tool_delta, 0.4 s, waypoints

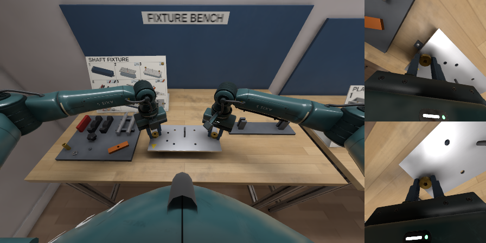R 138 434 340, 1 100 0, -89 0 45, 29. L -117 432 345, 0 100 1, 90 -1 44, 29. Base. Head 0 46. Camera 494, 0 72 70, 100 0 0

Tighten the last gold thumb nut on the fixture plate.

R499499500499500608471 L500501500500500608471 B500500500 E500500
